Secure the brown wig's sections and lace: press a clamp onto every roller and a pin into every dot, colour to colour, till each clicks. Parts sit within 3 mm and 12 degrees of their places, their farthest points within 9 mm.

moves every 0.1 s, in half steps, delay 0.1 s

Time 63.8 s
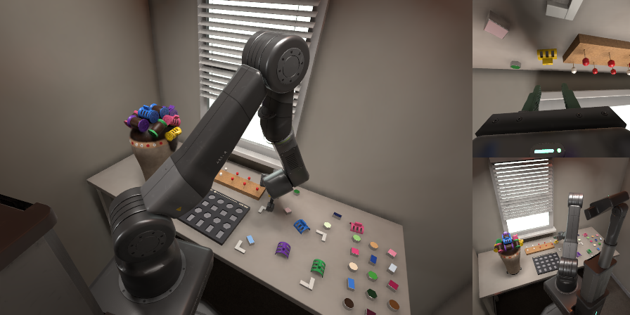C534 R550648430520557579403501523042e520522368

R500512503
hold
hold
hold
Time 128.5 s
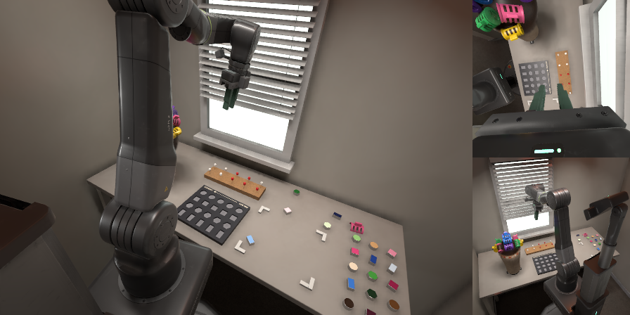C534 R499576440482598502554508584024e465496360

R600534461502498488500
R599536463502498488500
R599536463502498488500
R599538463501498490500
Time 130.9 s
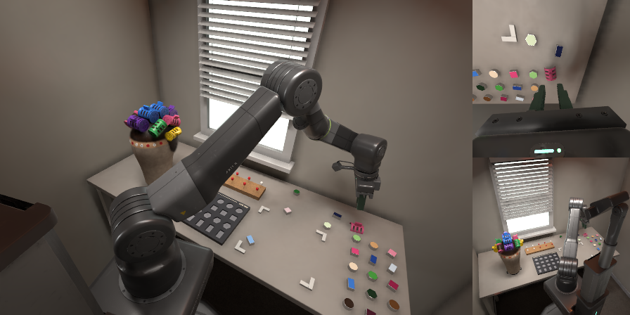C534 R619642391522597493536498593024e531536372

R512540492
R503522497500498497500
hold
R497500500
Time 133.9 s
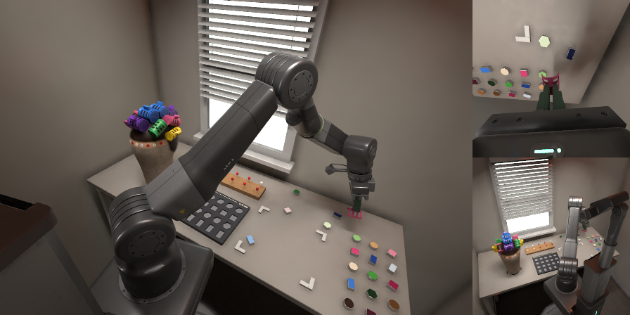C534 R611638387524596486533505594006e527530372

R414428494491498505500
R413432495491496505500
R409436497491494505500
R406438500490492502500
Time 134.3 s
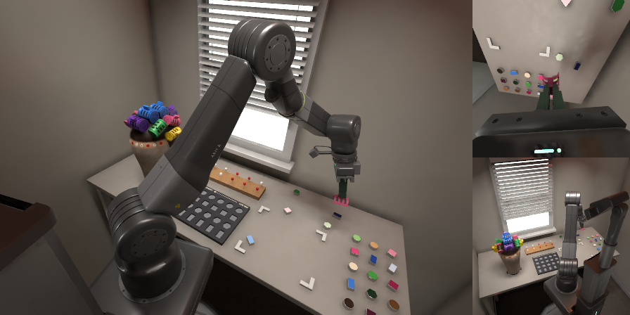C534 R592622386521596480530513595006e512516369

R405440502492492501500
R405442502493490502500
R405446502493488502500
R405448504493488499500
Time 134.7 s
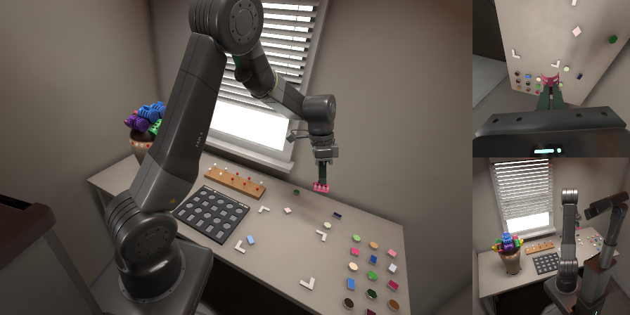C534 R572610387522595476523519596006e494505364

R403448507494486498500
R401450509496484499500
R401452509496482499500
R403454510497480497500
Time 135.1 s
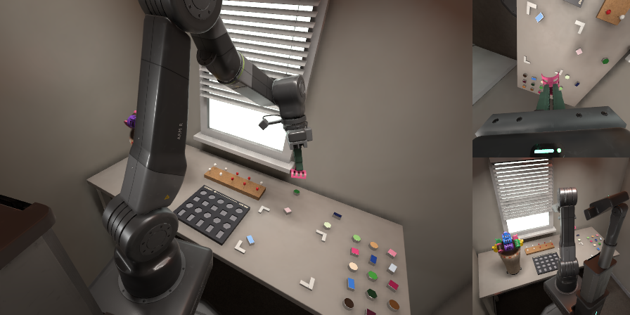C534 R552599389526593475512523597006e477497356

R402456512498478496500
R402458515498476496500
R401460516499474494500
R401462519501470496500
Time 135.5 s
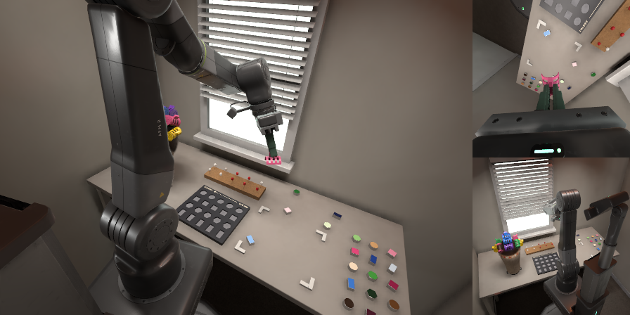C534 R530590392534591478496524597006e462492344

R400464521504468495500
R401464522504468495500
R401466522504466495500
R401468525505464497500
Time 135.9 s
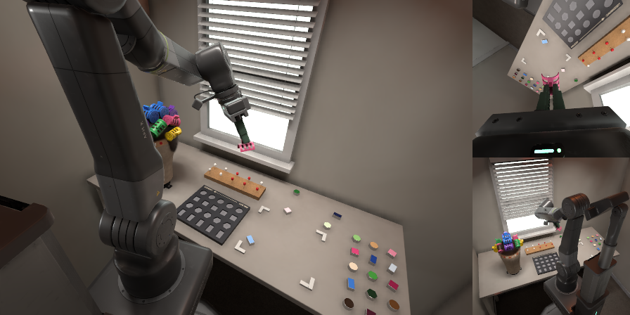C534 R509582396542590489475523594006e453491327

R402470527505462497500
R400472529505462497500
R400474529505462497500
R399474531505462497500
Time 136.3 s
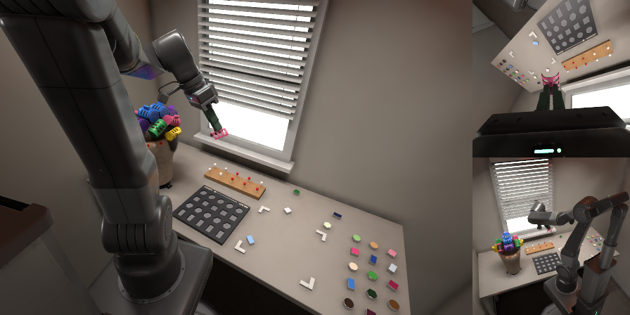C534 R488576402547588505451522584006e455493314

R398476532503464497500
R397478534501466496500
R394480534501468496500
R392480535501470496500
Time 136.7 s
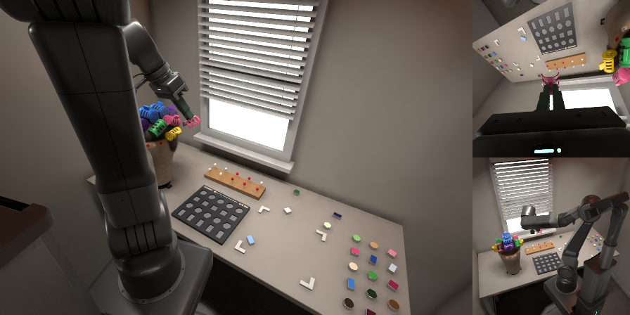C534 R466570408547586519431523569006e462493312

R394484537499474494500
R394486537498478493500
R396488538499480492500
R396490541499484492500
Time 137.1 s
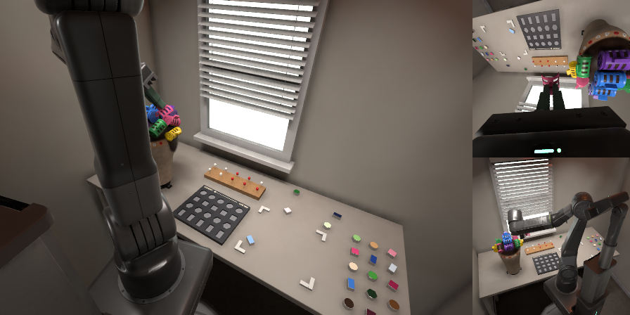C534 R444567415548583527421527555006e460492322

R397494542501488490500
R397500542501492490500
R402504543502496488500
R405508546502498488500
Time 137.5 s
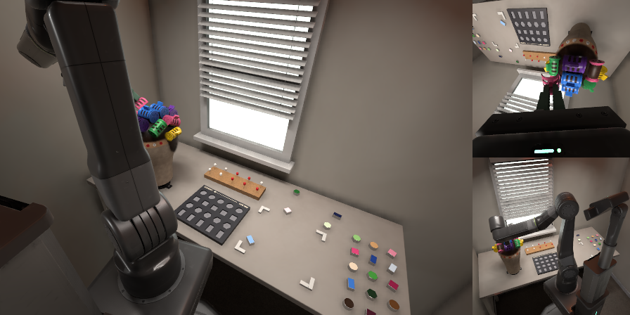C534 R421566424552579531420534549006e448492336

R409516549502502486500
R415524552503506484500
R430538556504512480500
R448550556504516477500
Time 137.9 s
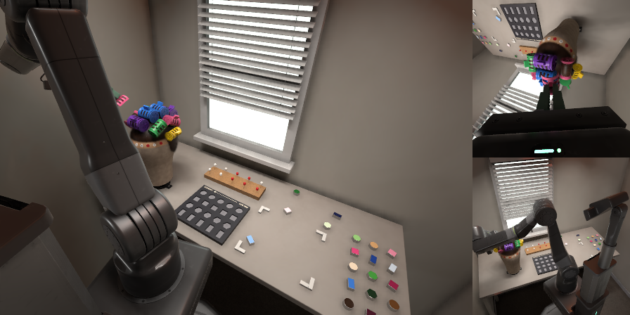C534 R402570435562572530426542552006e427497352

R477556546499516476500
R503554534497514479500
R517542520497510485500
R516526508499506492500
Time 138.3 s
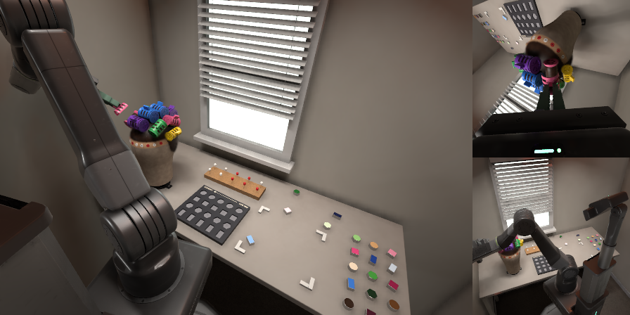C534 R398582445576561522440554559006e409508368

R510512501500502497500
hold
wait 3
R504498498
R505498497
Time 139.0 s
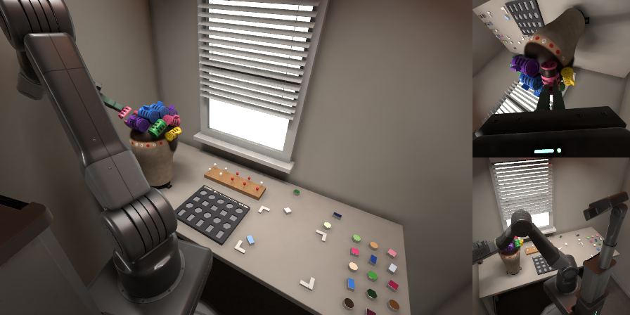C534 R399585445578559520443556560006e407511371

R505498497
hold
hold
R513508497
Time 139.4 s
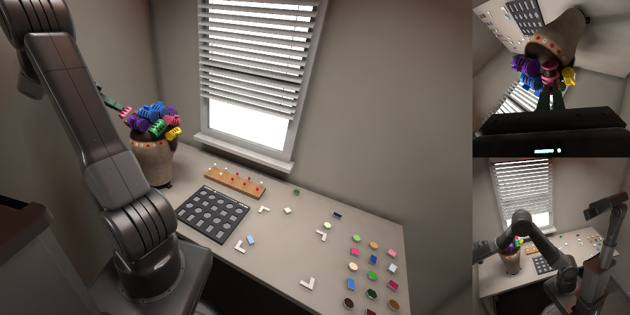C534 R400584445578559520443556560006e408510371

R523518498
R525520498
R523518498
R521518499
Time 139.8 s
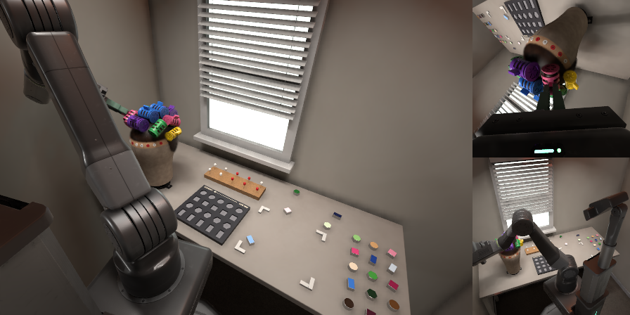C534 R404588445578559520443556560006e409510371

R523518498
R524518496500500500500
R528522497
R531524497
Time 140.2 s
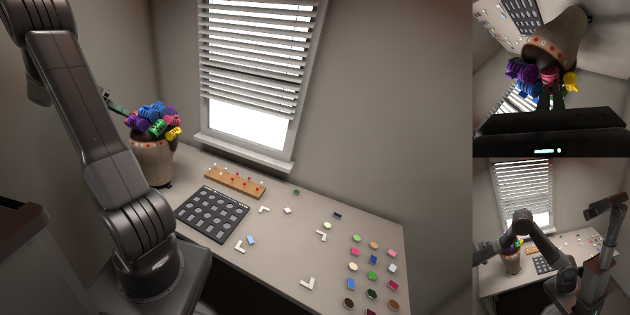C534 R405589445578559522441555560006e410509371

R531526497
hold
R504500501500500500500 B500500500
hold
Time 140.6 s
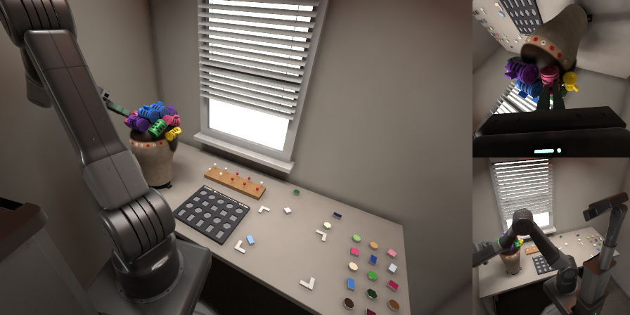C534 R405590445578559523441554560006e410509371

hold
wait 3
R504500501
R501500498
R500498500
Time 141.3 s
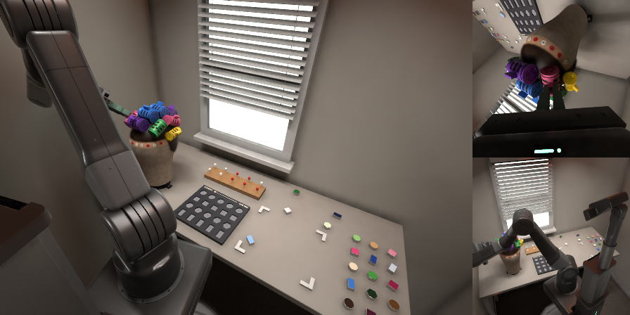C534 R405590445578559523441554560006e410509371

R497496500
R494494501
hold
hold
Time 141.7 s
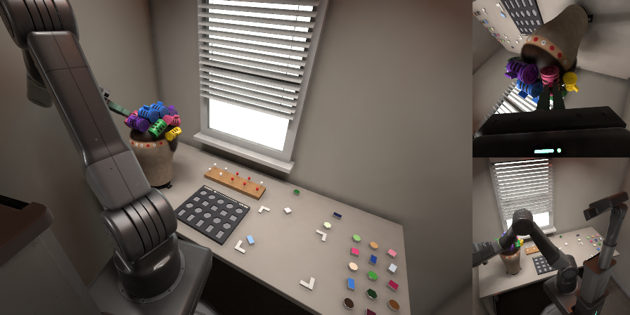C534 R405590445578558522442555560006e409510371

R494494501502498501511
hold
hold
hold
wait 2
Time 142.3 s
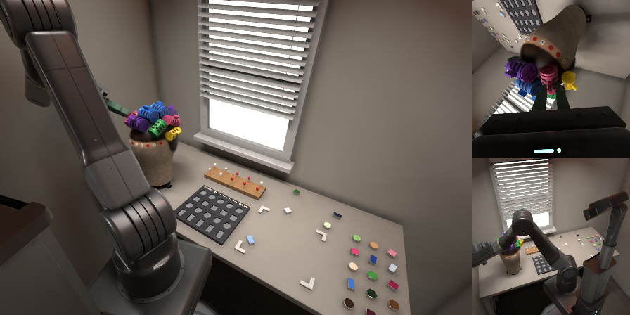C534 R404589445578559523441555560017e409509371

R498494496500500500511
R485482496
R485468487503502503500
R504454470508502506500
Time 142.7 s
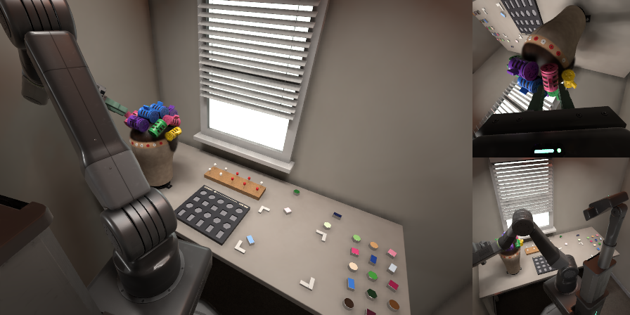C534 R402586445578559523441554560028e409509370

R531442453511504509500
R555442444514506512500
R569450443515506513500
R579460443515506513500
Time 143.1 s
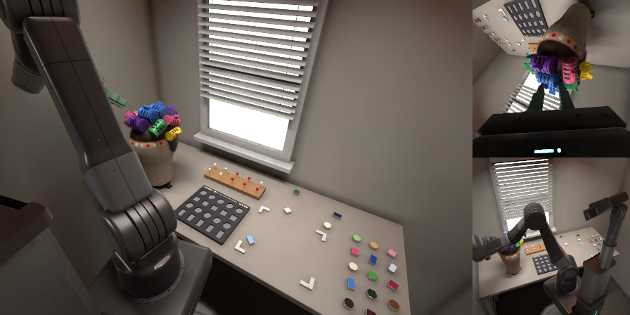C534 R409575435574562526440544566028e419501360

R586472447514506512500
R592484452514504509500
R594494456512504507500
R596504460509504508500
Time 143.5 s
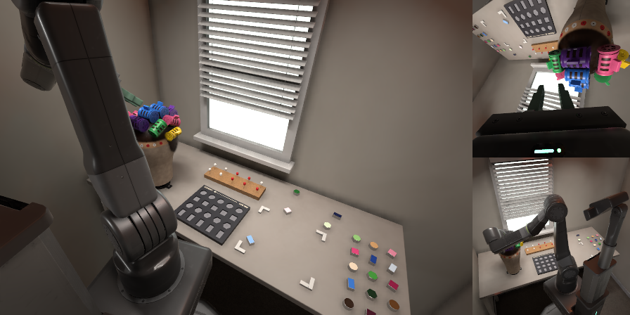C534 R428570424570565531439532572028e438493345

R598514467509504508500
R600524474509504508500
R599532478509504508500
R595540486509504508500
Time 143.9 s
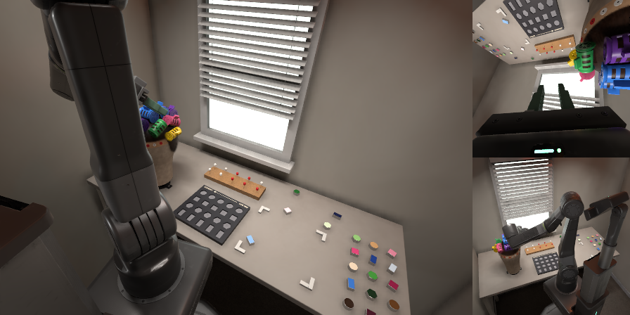C534 R449574417567566534439523576028e452491332

R593546492509504505500
R589554499509504505500
R586560506508502506500
R583564512506502505500
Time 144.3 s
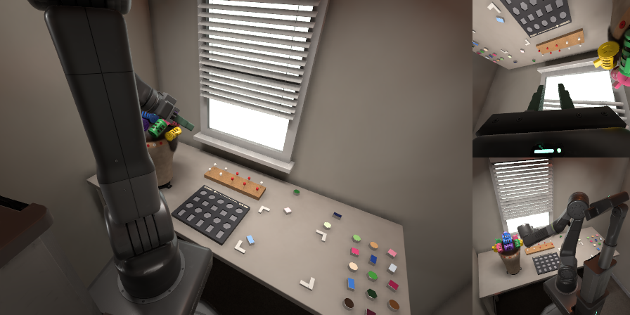C534 R469585415565567536441515579028e456491326

R578568518507502504500
R572572526507502504500
R567576529505502504500
R563580534505502504500
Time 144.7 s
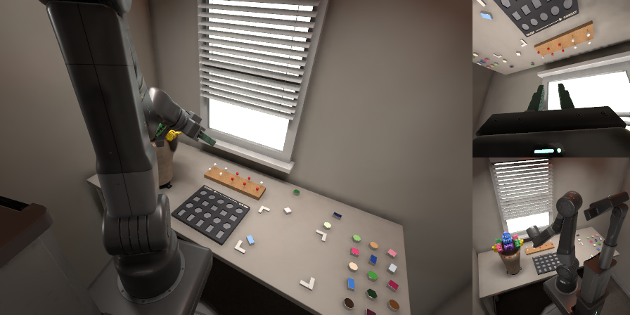C534 R485600419563568538442509581028e453491336

R557582537506500502500
R552586541506500502500
R547588544505500504500
R540588546505500504500
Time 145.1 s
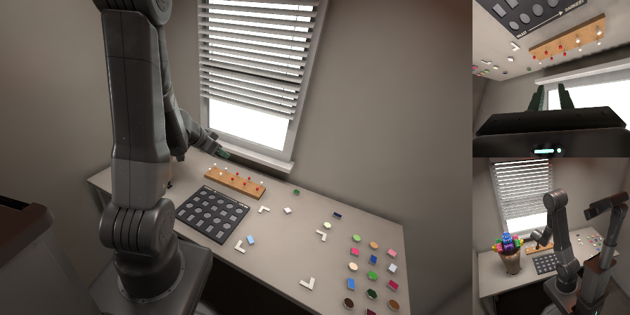C534 R497618427562568540442505582028e458496361

R533588548505502504500
R526590547505500504500
R519586542503500503500
R514576533
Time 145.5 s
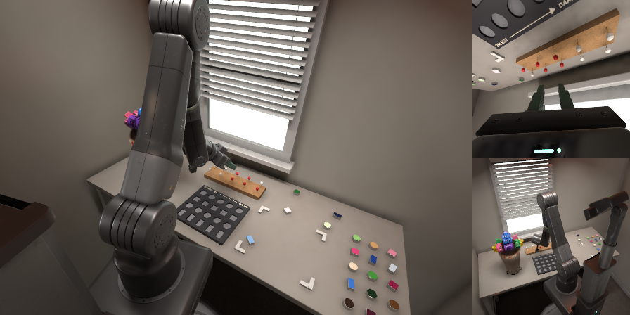C534 R504637437560568541443501582028e471508386

R506562524502500501500
R501542514
R499524507
hold
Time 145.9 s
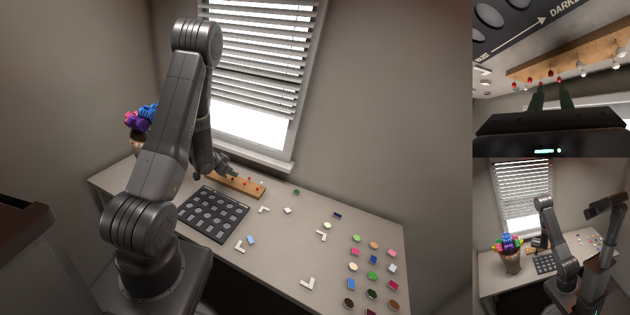C534 R506649442560568541443500582028e477520400

R500502500
R501498498
hold
R498504499
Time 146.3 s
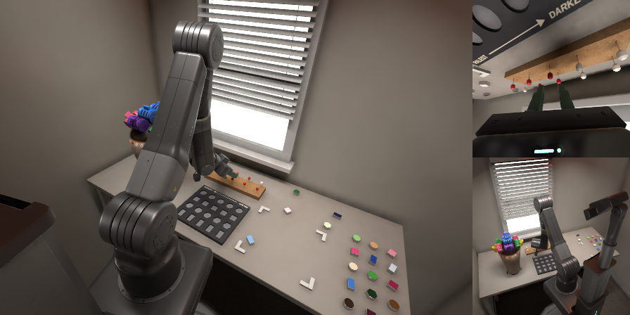C534 R506650442560568541443500582028e478521401

R498518499
R498530499501500498500
R500532497
R498524499
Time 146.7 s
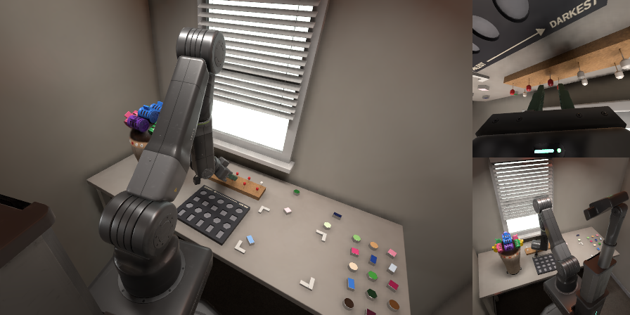C534 R506655442560568542443500582028e479524405

R498512499
hold
hold
R500498497500500500472
hold
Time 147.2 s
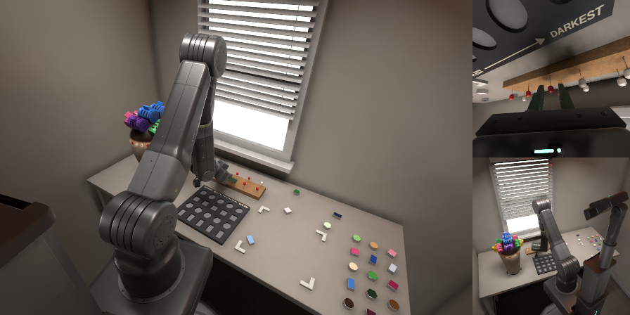C534 R506658442560568542443500582028e480528407

hold
hold
hold
hold
R500492500
